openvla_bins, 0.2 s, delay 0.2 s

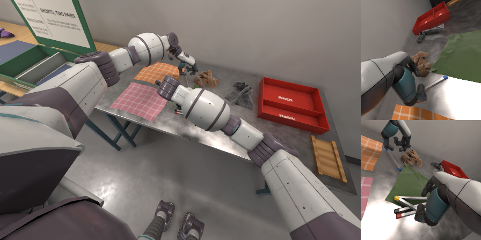R 33 -84 756, 0 53 85, 79 -52 33, 13, tips 24 34 133, 26 82 135, 8 54 93. L 53 -324 924, 0 54 84, -99 9 -5, 14, tips 24 -34 134, 26 -82 135, 8 -54 93. Base. Head 24 57. Camera 671, 0 -54 -84

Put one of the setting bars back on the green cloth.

128 130 131 128 128 128 29 128 128 128 128 128 128 128 128 128 128 130 132 128 128 128 30 128 128 128 128 128 128 128 128 128 128 128 128 128 128
